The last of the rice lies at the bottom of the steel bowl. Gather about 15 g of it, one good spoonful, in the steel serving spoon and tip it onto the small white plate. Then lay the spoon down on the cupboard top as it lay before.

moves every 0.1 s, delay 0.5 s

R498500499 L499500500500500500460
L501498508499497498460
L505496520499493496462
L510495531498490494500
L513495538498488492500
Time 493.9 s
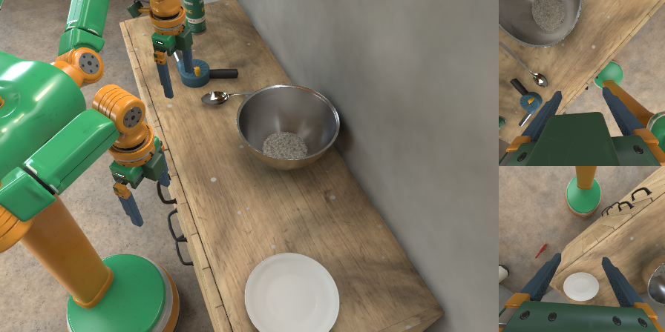C553 R458658350500600501540499592080e424608312 L462658429500600500460500408080e423607460

R499500500 L515496540499486491500
L517497540500485491500
L520498540500485491500
L522499539501486491500
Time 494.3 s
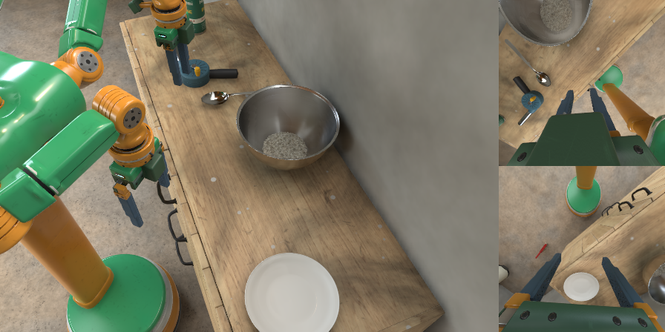C553 R458658350500600501540499592080e424608312 L464657436505600498468499405032e419609462

L523501538501486491500
L525503537502485490500
L527504536502485490500
L528504534502486491500
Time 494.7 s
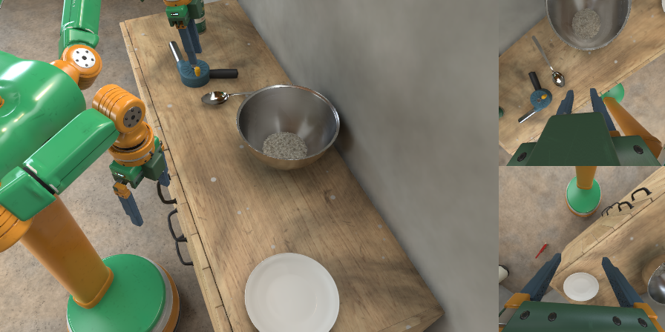C553 R458658350500600501540499592080e424608312 L472656454518598497489499401032e414613464

L526505531503487491500
L523505526503488492500
L515503518502492495500
hold
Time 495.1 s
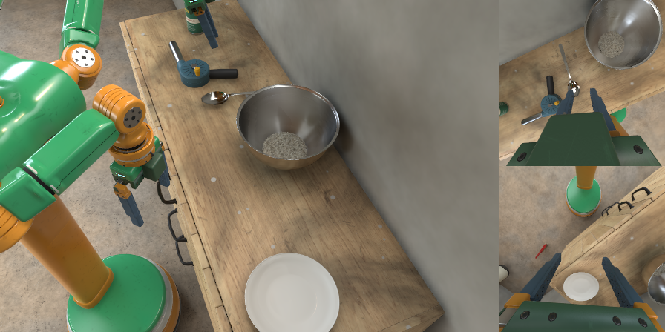C553 R458658350500600501540499592080e424608312 L483657470530595502509499400032e416615465

L500499501501499498500
hold
hold
hold
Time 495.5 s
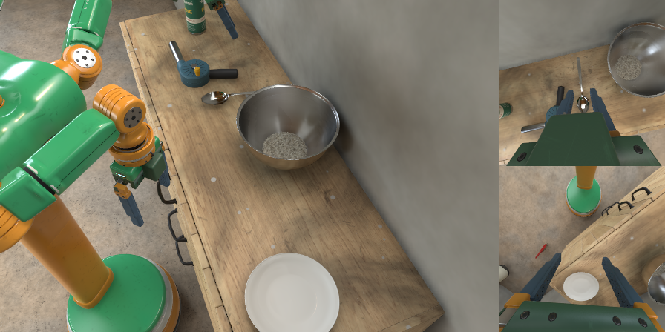C553 R458659350500600501540499592080e424608312 L493659481538592509525499403032e421617466

hold
hold
L498499499
hold
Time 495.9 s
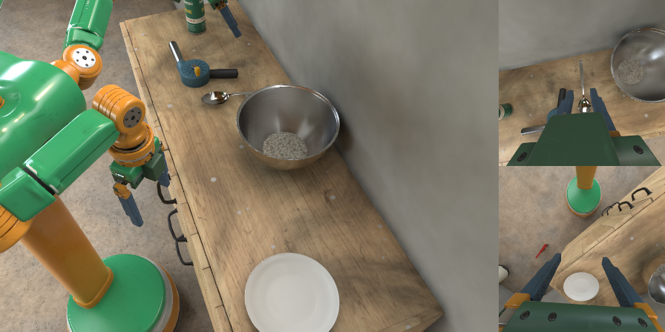C553 R458658350500600501540499592080e424608312 L493659481540591510526500403032e421617466

hold
hold
hold
R498503500e501504501 L499503499e501502499
R498509500e501509501 L498509499e501507499
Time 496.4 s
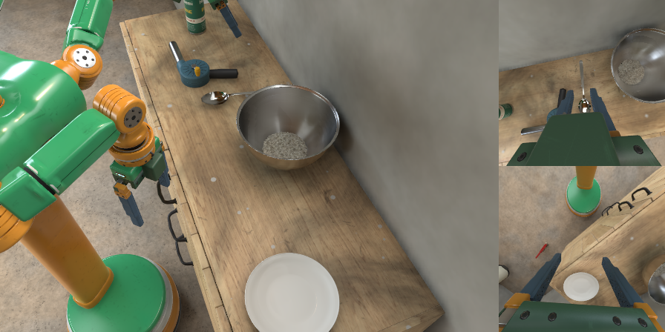C553 R458659350500600501540499592080e424608312 L493659481539591510526500403032e421617466

R499515499e500515502 L498515499e501515500
R499520499e500520501 L498520499e501521500
R499525499e501523500 L499524499e501523500
R498526500e501524500 L499525499e501523500
R498524499e501523500 L499524499e501523500
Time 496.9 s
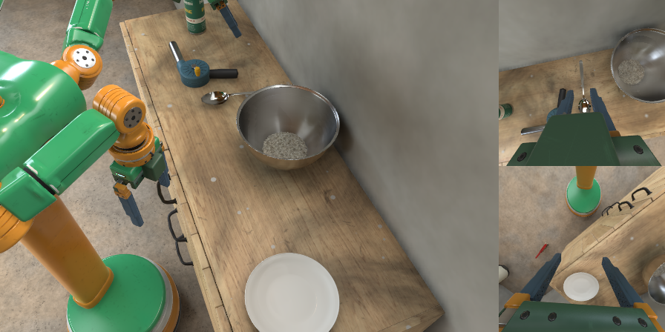C553 R458660350500600501540499592080e424610312 L493660481540591510526500403032e421618466

R499522499e501522501 L498521500e501522500
R499521499e501521501 L498520500e501521500
R498519500e501520502 L498519499e502520500
R498519500e500520501 L498520499e502521500
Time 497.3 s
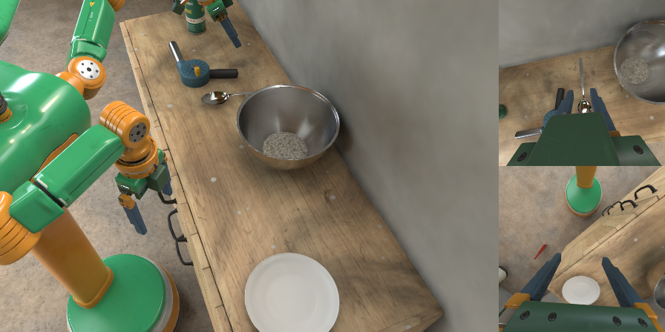C553 R458669350500600501540499592080e424619312 L493670481539591510526500403032e420628466

R499520500e500521501 L498520499e502521500
R499521499e501521501 L499520500e502521500
R498519499e500520501 L499518500e502520500
R498520499e500520501 L498519499e502521500
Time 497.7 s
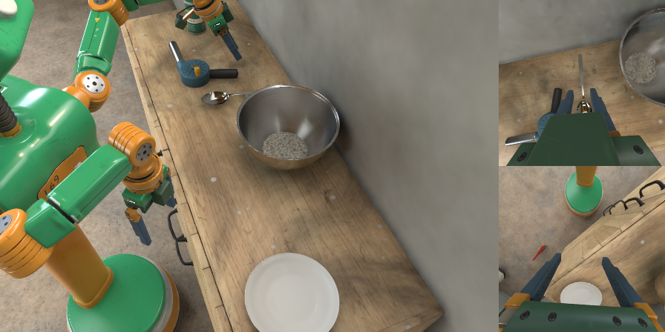C553 R458679350500600501540499592080e424628312 L493679481540591510526500403032e420637466

R499520500e501521502 L498520499e501522500
R499521500e501521502 L499521499e502521500
R499521500e501521501 L499521500e502521500
R499519499e500520501 L498519500e502521500
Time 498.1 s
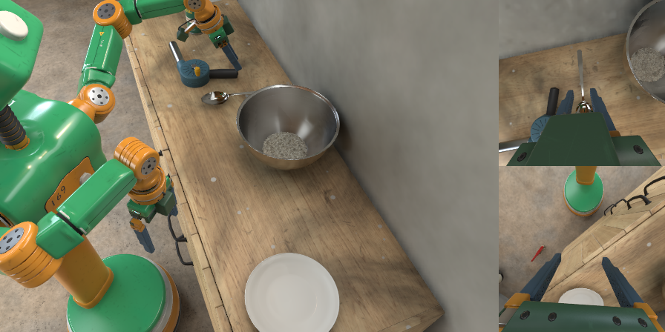C553 R458688350500600501540499592080e424637312 L493688481540591510526500403032e420645466

R498515499e500519502 L498514499e502520499
R498510499e499514503 L499509499e503515499
hold
hold
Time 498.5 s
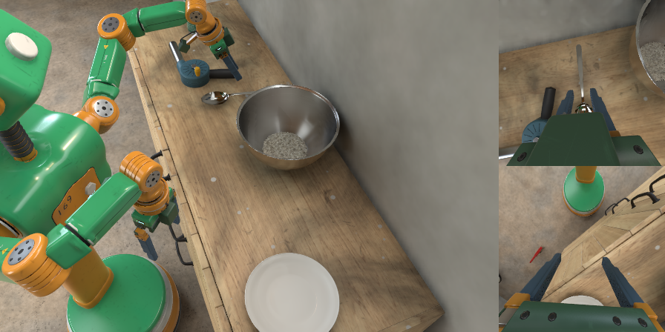C553 R458697350500600501540499592080e424646312 L493697481539591510526500403032e420655466

hold
hold
L499501500
L499507500
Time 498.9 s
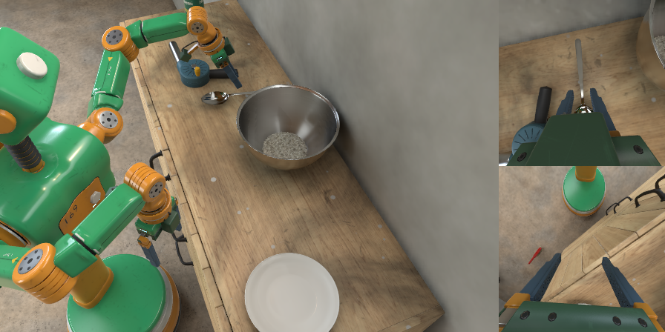C553 R458702350500600501540499592080e424652312 L493703481539591510526500403032e421661465

L499514500
L499519500
L499521500
L499519500
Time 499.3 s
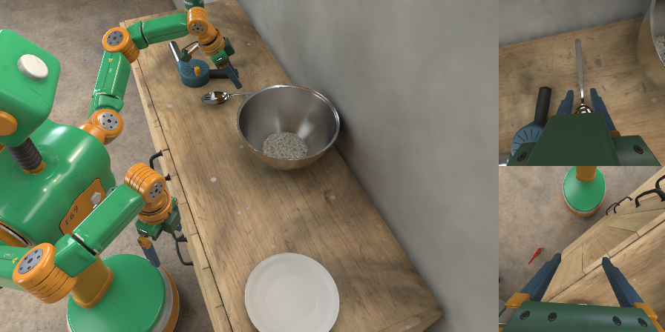C553 R458702350500600501540499592080e424652312 L493703481539591510526500403032e421660465

L499515500501500500500
L499508499
L499502499
hold
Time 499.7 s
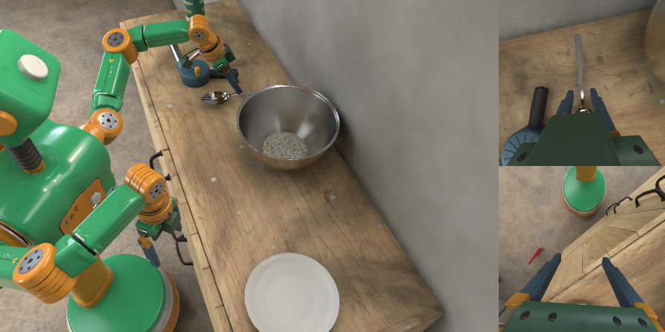C553 R458702350500600501540499592080e424652312 L493711481540591510526500403032e420662466

hold
L499501499501500501500
L499503499503500501500
L499505500505500501500
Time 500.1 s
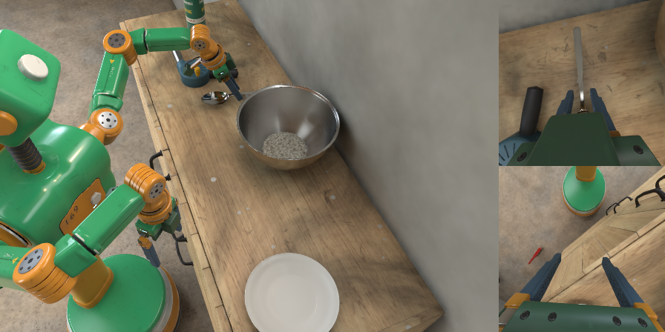C553 R458702350500600501540499592080e424652312 L493715482539591511526500403032e419663466

L499505500
L499505500
L499505500
L499505499
L499500500
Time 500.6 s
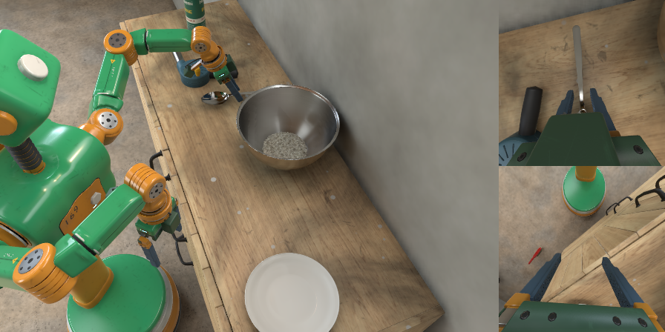C553 R458702350500600501540499592080e424652312 L493716482538591515526505404032e420663466

hold
hold
hold
hold
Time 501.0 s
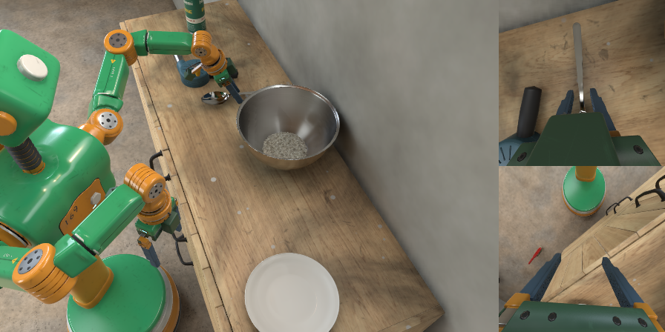C553 R458702350500600501540499592080e424652312 L493718482539591516526506404031e420663466

hold
L499498499500500501492
L499496499500500501483
hold
L498499499501500499485
hold
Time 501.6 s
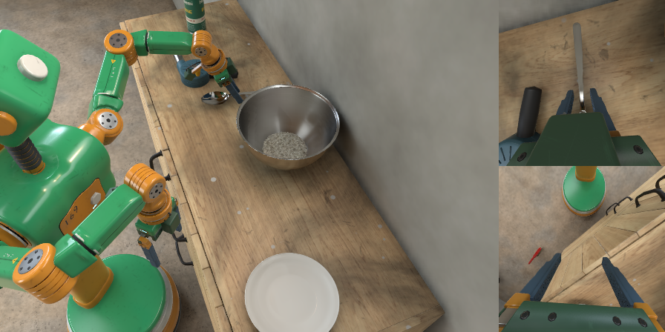C553 R458702350500600501540499592080e424652312 L493718482538591515526505404032e420663466

L499500500500500500500
L499500500
hold
hold
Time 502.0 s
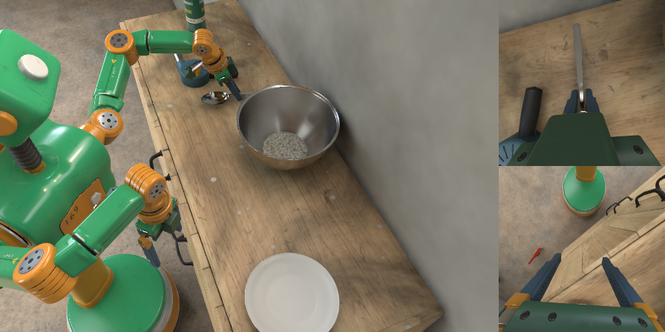C553 R458702350500600501540499592080e424652312 L493717482537591516526506404008e420663466

L493493498500505500500
L486486496500511500500
L481484495500515500500
L478486494500517500500
L477487493500519500500
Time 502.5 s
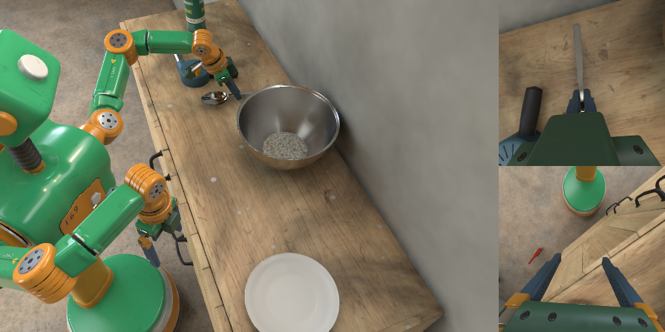C553 R458702350500600501540499592080e424652312 L493717482537591516526506404008e420663466

L477489493500519500500
L478490492500519501500
L479491491500519501500
L479492490500519501500
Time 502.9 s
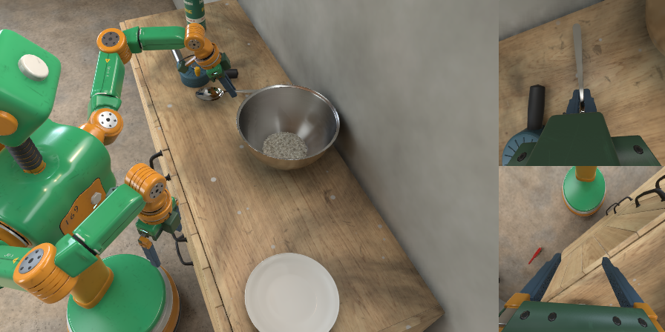C553 R458702350500600501540499592080e424652312 L487712480540591509509506401008e412662466

L480493490500519501500
L480493489500519500500
L481493488500519500500
L481494487500519501500
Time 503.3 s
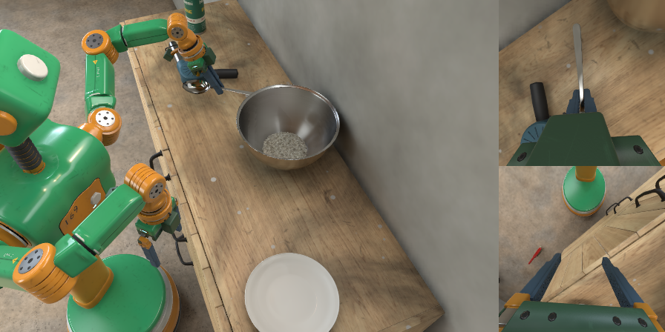C553 R458702350500600501540499592080e424652312 L478707477541591498481506402008e405663465

L482494486500519501500
L484495485500519500500
L485496484500518500500
L486497483500518501500
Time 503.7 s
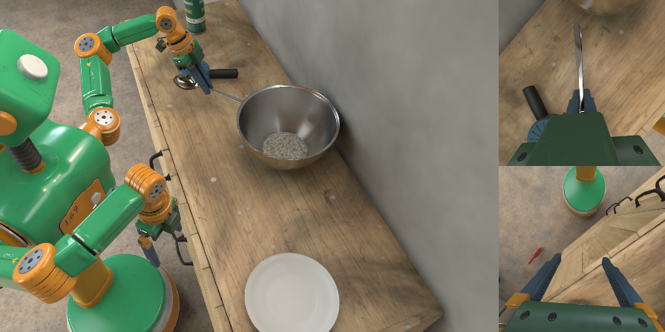C553 R458702350500600501540499592080e424652312 L470705473539591487455507411008e401665465

L486497481500519501500
L489498478499519500500
L491499476499519500500
L493501473500519500500
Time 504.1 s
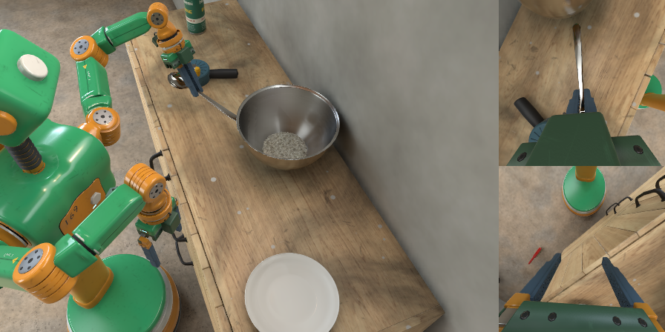C553 R458702350500600501540499592080e424652312 L463702467534591477432507427008e399667465

L495503469500518500500
L499505464499518500500
L504507461499518500500
L509509458499516500500
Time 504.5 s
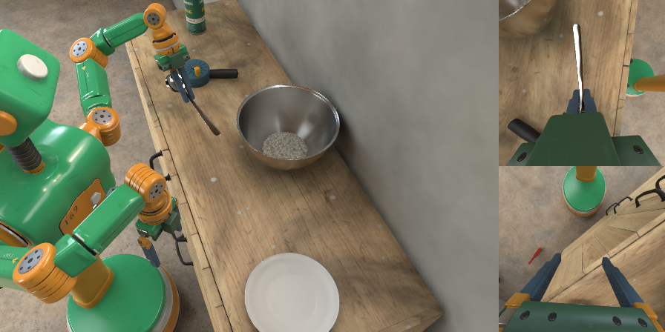C553 R458702350500600501540499592080e424652312 L459702458526591469415506448008e399668465

L513511457499513500500
L516514457499511499500
L517516459499508499500
L517516464499505499500
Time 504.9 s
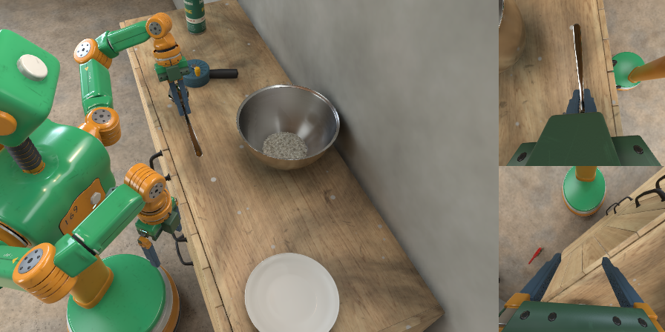C553 R458702350500600501540499592080e424652312 L458704444516592464404506473008e403669467

L515516470499504499500
L511514480
L506510489
hold
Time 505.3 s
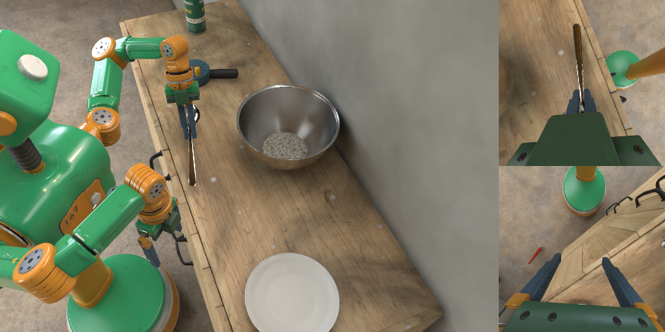C553 R458702350500600501540499592080e424652312 L464709427508592461400506492008e417670468

L499501499
L499500499500500500500
hold
hold
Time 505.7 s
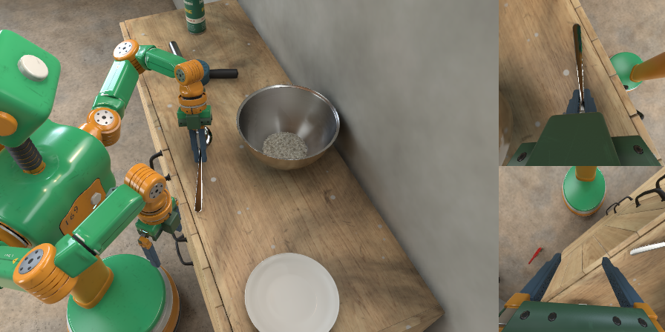C553 R458702350500600501540499592080e424652312 L470716416506592460400506498008e426671467

R499500500500500500460 L499500500500500500536
R498500500500500500460
R498500499500500500460
R499500499500500500477
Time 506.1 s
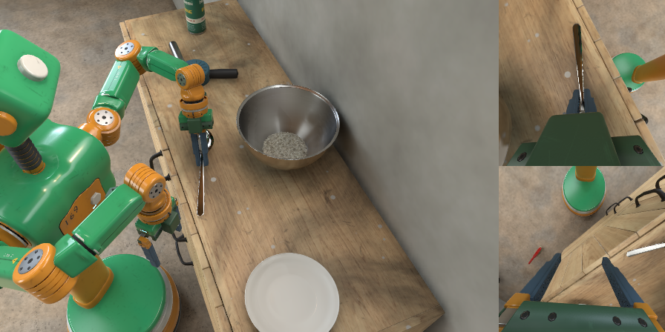C553 R458702350500600501540499592080e424652312 L471717416507592460400506497008e426671467

hold
hold
hold
hold
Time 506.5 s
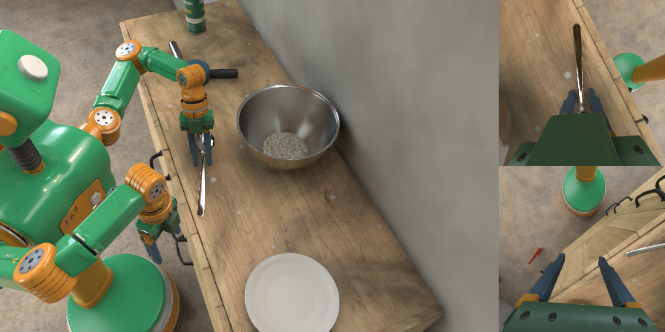C553 R458702350500600501540499592044e424652312 L471717416506591460400506497044e426671467

R498500501 L499497499
R497501506502504503500 L499485499
R496503512504508506500 L501471498499499500500
R495504516505510508500 L506462495498496500500
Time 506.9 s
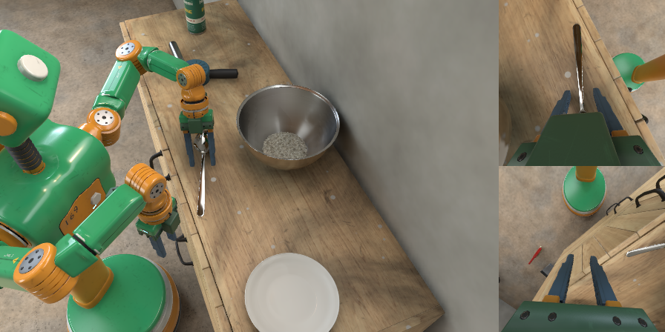C553 R458702350499600501540500592032e424652313 L471717416506592460400506497044e426671467

R495504518505511509500 L512458491496493501500
R495504520506512509500 L519459487494490501500
R496504521507512509500 L525461485493487501500
R497503520508512509500 L528464486492485500500
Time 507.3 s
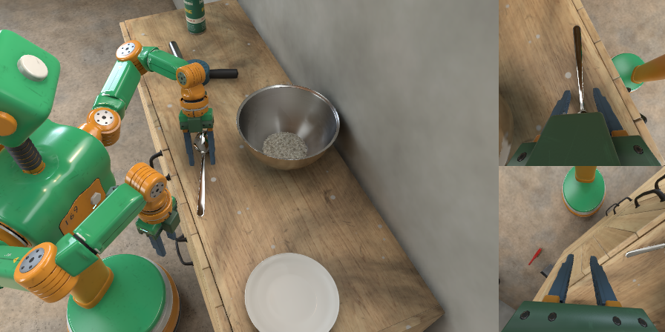C553 R457703352496600503543499590032e425653314 L471713416507592460400506497044e428672467

R498503520508512509500 L530466488491484500500
R499503521509512508500 L529469493491484499500e521493481
R500502521509512507500 L529472497492483499500e513488486
R500501521509512507500 L529475501492483498500e505487493
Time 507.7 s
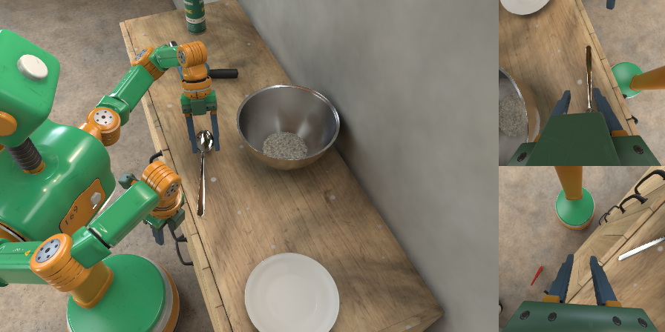C553 R456704360484598512558500582032e428656320 L478696412510589456401504486044e444676461

R501501521510513507500 L530478505492483497500e501488497
R503501521510513507500 L530481510492483496500e498492500
R504500521510512506500 L530485514492483496500e499495500
R505500521510512505500 L530489518492483496500e499499501
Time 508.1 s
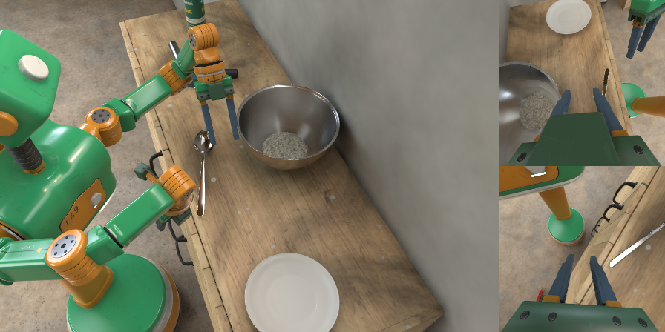C553 R456706369474593527571499570032e431660323 L490682409521583449407501463044e455674452

R506500520511512505500 L530491521493484495500e497500503
R506499519511512505500 L529495526493483494500
R507498520511512504500 L529498530493483494500
R509498520512513504500 L529501534494483494500
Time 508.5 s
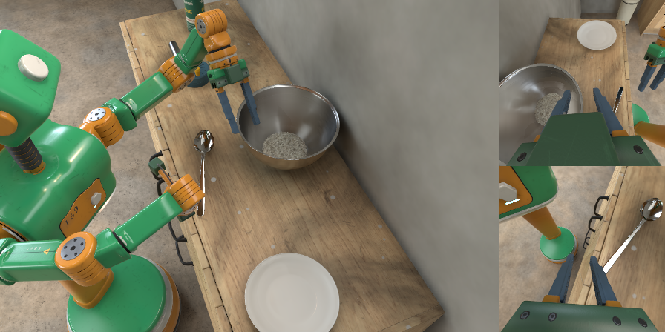C553 R457706378470584545583500555032e432665324 L503673412536576446418498443044e455670451

R510498520512512503500 L528505538494483494500
R511497519512512503500 L527508541494484494500
R511497519512512502500 L526510543495484494500
R512497518512512501500 L524512544496485494500
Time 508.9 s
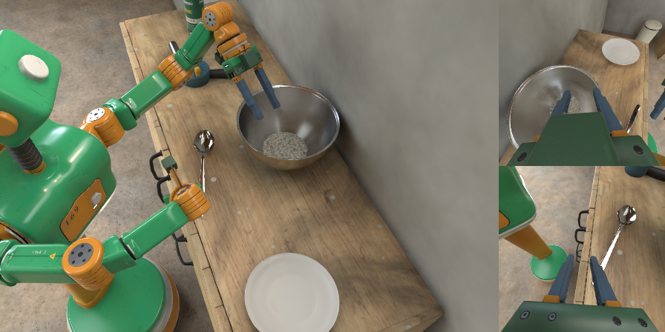C553 R460706387473574562592500540032e433669323 L516671422552568448434495425044e453670453

R512496517511512501500 L521513543497486494500
R511496515510511501500 L518513538498488495500
R509497512508508500500 L513511530498490496500
R505498506505505500500 L507506517
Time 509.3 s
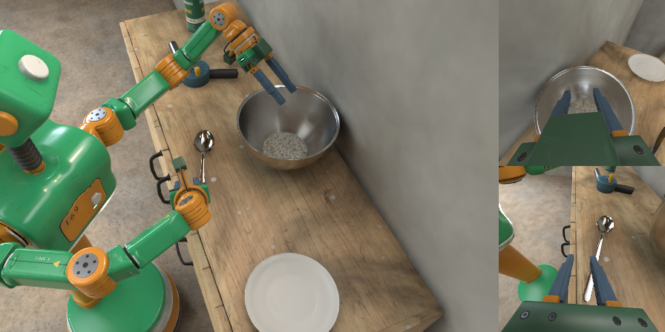C553 R465705396482560578598500522032e433675320 L528673438568558456451491413044e451673456

L501501507501497499500
R498500499
hold
L499500499
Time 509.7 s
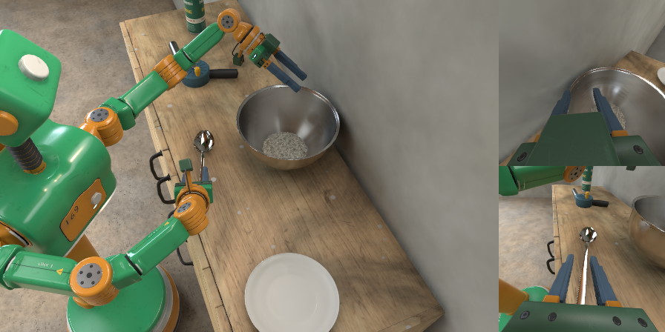C553 R470703403494547588600500506032e433679319 L537679455579551466466489406044e449675457

hold
R498500500
R497500500
hold
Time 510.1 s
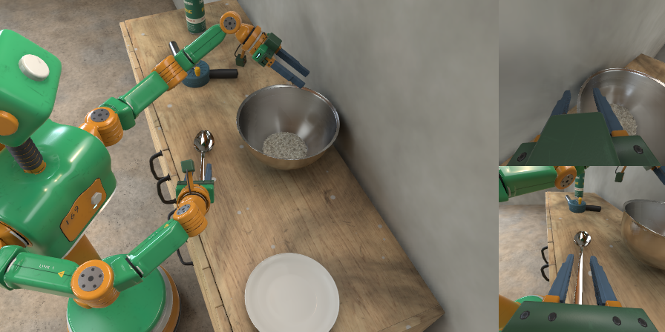C553 R471703404497545589600500503032e433680319 L538680458581550469470490405044e449675457

hold
R498499499
hold
R498502500 L499503499
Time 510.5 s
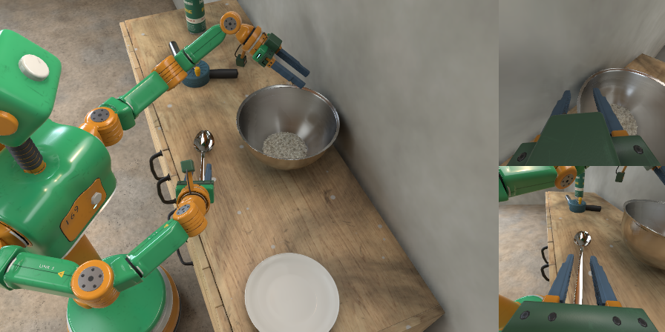C553 R471703404497545589600500503032e433680319 L538680458581550469470490405044e449675457

R499507502 L499511498
R499511503500499500500 L500518498499500500500
R499513503 L501521498
R499513503 L501522498
R499514503500499499500 L500522498
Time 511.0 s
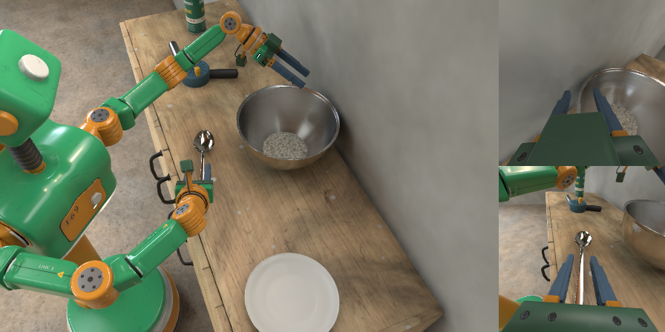C553 R471703404497545589600500503032e433680318 L538680458581550469470490405044e449675457

R498513504 L500521498500500500460
R498511503 L500518498500500500460
R499507502 L499512498500500500460
R499503500 L498505498
